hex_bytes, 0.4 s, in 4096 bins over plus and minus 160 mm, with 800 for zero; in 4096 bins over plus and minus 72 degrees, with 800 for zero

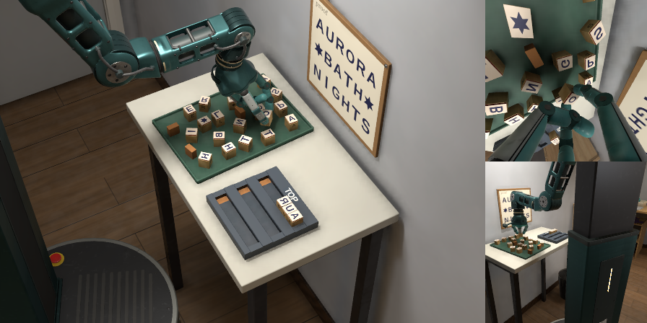R 10 1293 1305, 47 88 -12, 85 -48 -22, 32, tips 0 30 106, 20 11 158, -18 10 157. Base. Camera 1357, -2 74 67, 100 2 0

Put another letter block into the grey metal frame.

3B69BB89C80F6DDA19E1A800800800800800800800800800800800800
